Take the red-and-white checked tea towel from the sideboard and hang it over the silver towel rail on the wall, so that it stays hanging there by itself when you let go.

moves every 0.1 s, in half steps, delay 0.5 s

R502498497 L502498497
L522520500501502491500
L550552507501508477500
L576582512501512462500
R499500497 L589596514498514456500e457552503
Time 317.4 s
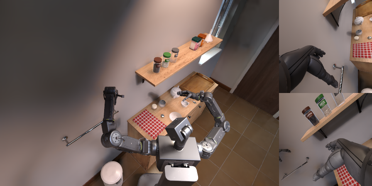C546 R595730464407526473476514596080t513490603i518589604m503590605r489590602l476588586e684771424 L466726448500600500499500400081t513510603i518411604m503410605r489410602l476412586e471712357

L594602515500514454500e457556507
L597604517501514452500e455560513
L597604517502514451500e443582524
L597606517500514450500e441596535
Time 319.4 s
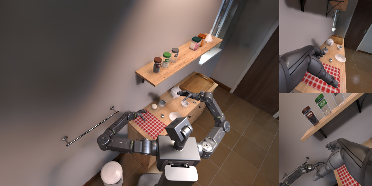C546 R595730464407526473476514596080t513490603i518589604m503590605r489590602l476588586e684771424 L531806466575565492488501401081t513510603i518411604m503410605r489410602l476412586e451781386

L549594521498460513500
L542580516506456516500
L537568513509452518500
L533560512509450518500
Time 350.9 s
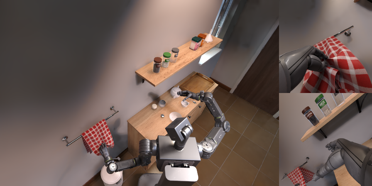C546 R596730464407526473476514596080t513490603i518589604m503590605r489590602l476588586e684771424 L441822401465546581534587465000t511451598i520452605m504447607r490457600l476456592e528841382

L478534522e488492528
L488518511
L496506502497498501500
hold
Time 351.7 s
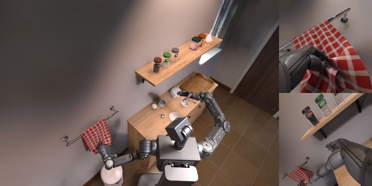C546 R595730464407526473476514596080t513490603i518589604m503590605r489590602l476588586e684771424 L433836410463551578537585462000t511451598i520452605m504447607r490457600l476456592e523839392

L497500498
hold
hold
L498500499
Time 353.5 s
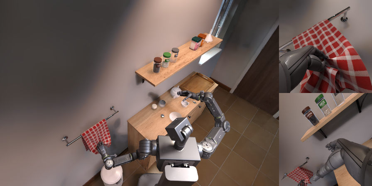C546 R596730464407526473476514596080t513490603i518589604m503590605r489590602l476588586e684771424 L432836411463551577537585462000t510452598i520451605m503447607r490457601l477456592e523839392

Lt500502500i500499500
Lt499500499i500498500m500497500r500497500l500497500
L502500497i500498500l500496500
L504500493t499502500i500497500m500497501r500497500l500496500
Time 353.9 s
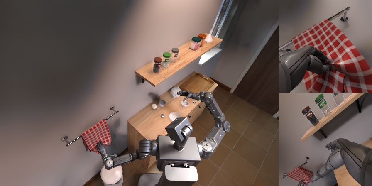C546 R595730464407526473476514596080t513490603i518589604m503590605r489590602l476588586e684771424 L432836411463551577537585462013t513473604i518448605m503448605r489447602l477446592e523839392

L506500492t500503500i500496500m500496500r500496500l500496500
L505498489m500497500
L505498489t500505500i500495500m500495500r500495500l500495500
L504498491t500503500i500498500m500498500r500498500l500497500
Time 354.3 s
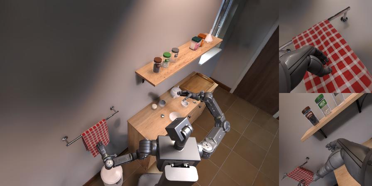C546 R595730464407526473476514596080t513490603i518589604m503590605r489590602l476588586e684771424 L432836411463551577537585462019t513477604i518445605m503445605r489445602l477444592e523839392

L506500492t500506500i500494500m500494500r500494500l500494500
L506500492t500503500i500498500m500497500r500498500l500498499
L506500492t500507500i500493500m500493500r500493500l500493499
L506500487t500502500i500498500m500498500r500498500l500498500
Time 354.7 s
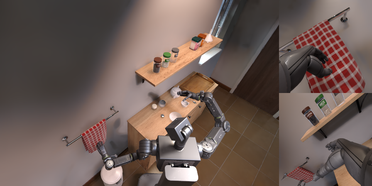C546 R596730464407526473476514596080t513490603i518589604m503590605r489590602l476588586e684771424 L433836409463551577537585462028t513481604i518440605m503440605r489440602l477438592e524839391

L510500478t500507500i500493500m500493500r500493500l500493500e511506481
L518498466t500502500i500498500m500498500r500498500l500498500e516508470
L521498458t500507500i500493500m500493500r500493500l500494500e521508461
L524498453t500502500i500499500m500499500r500499500l500499500e523508458
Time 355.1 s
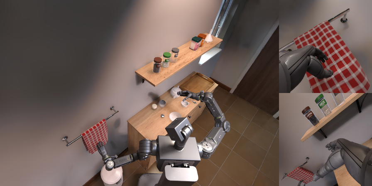C546 R596730464407526473476514596080t513490603i518589604m503590605r489590602l476588586e684771424 L434836408463551577537585462036t512485604i518437605m503436605r489436602l477435592e524839391

L528498444502502497500t500507500i500493500m500494500r500494500l501497500e523508443
L532498435504506498500t500502500i500499500m500499500r500499500e525508427
L534496424505510496500t500507500i500493500m500493500r500493500l500494498e523504412
L535496420505510496500t500502500i500498500m500498500r500498500l500497499e524500403
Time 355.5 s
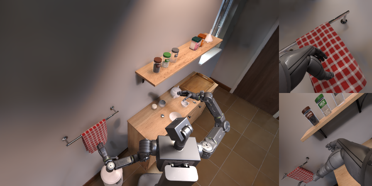C546 R595730464407526473476514596080t513490603i518589604m503590605r489590602l476588586e684771424 L437836403462551577537585462049t512491604i518430605m503430605r489429602l476427592e527840386

L534496417506512494500t500507500i500493500m500493500r500493500l500494498e525494399
L533496421506510494500t500506500i500494500m500494500r500494500l500495498e524490403
L525496442i500495500e518490430
hold
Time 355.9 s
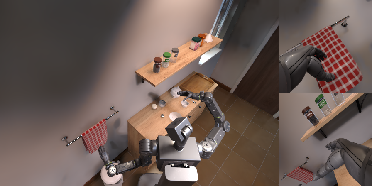C546 R596730464407526473476514596080t513490603i518589604m503590605r489590602l476588586e684771424 L442835392466550579537585462059t512496604i518425605m503425605r489425602l477424591e531841376

L503500488500502500500
L499500497
hold
hold
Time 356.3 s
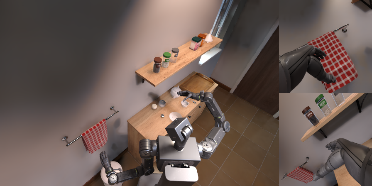C546 R596730464407526473476514596080t513490603i518589604m503590605r489590602l476588586e684771424 L447834382471549582537585462071t512502604i518419606m503419605r489419602l477419589e535840360

hold
hold
hold
hold
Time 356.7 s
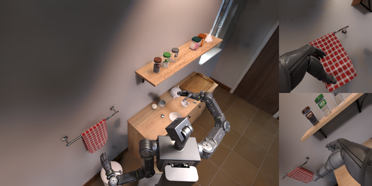C546 R596730465407526473476514596080t513490603i518589604m503590605r489590602l476588586e684771424 L448834380472549582537585462072t512503604i518418605m503418605r489418602l477419589e535840358

hold
hold
hold
hold
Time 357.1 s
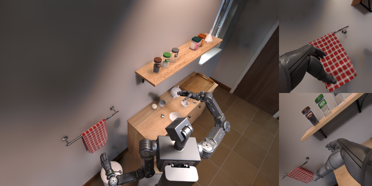C546 R596730464407526473476514596080t513490603i518589604m503590605r489590602l476588586e684771424 L448834380472549582537585462072t512503604i518418605m503418605r489418602l477419589e535840358

hold
hold
hold
hold
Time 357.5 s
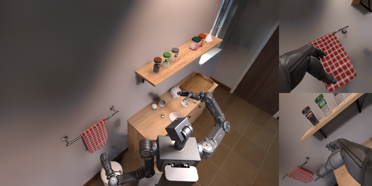C546 R596730464407526473476514596080t513490603i518589604m503590605r489590602l476588586e684771424 L448834380472549582537585462072t512503604i518418605m503418605r489418602l477419589e535840358

done
